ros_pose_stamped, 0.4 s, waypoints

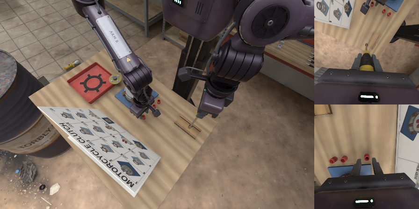R 417 34 896, 0 0 -100, 100 0 0, 33. L 359 247 1142, -1 1 -100, -94 -34 0, 29. Base. Camera 611 255 1539, -38 -28 -88, -65 76 4
right_pose: {position: {x: 0.4169, y: 0.0337, z: 0.8961}, orientation: {x: 0.708, y: 0.706, z: 0.000, w: 0.000}}
right_gripper: {position: 0.0326}
left_pose: {position: {x: 0.3587, y: 0.2472, z: 1.1425}, orientation: {x: -0.818, y: 0.575, z: 0.004, w: 0.001}}
left_gripper: {position: 0.0291}
base: {forward: 0.0000, left: 0.0000, turn_left: 0.000}

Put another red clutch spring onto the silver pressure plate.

right_pose: {position: {x: 0.4182, y: 0.0329, z: 0.8619}, orientation: {x: 0.708, y: 0.706, z: 0.000, w: 0.000}}
left_pose: {position: {x: 0.3591, y: 0.2474, z: 1.1426}, orientation: {x: -0.818, y: 0.575, z: 0.005, w: 0.001}}
left_gripper: {position: 0.0002}
base: {forward: 0.0000, left: 0.0001, turn_left: 0.000}
